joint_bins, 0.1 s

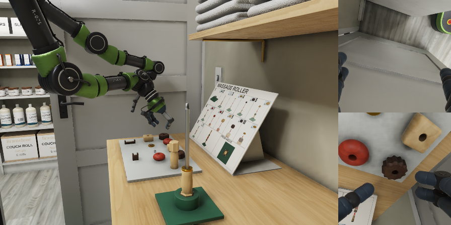R joints -25 13 78 -38 -76 -75, 600 -40 76, 30 21 -93, -40 91 8, 52, tips 0 -35 132, 12 34 134, -12 34 133. L joints 2 48 28 -1 -116 -2, 637 242 107, 0 0 -100, -100 0 0, 126, tips 0 75 145, 12 -74 147, -12 -74 147. Torso joints 816. Base. Camera 141 -995 378, 45 87 -22, 89 -46 -1

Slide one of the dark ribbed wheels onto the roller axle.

128 132 116 126 134 134 106 128 128 128 128 128 128 128 128 128 128 128 128 128 128 128 255 128 128 128 128 128 128 128 128 128 128 128 128 128
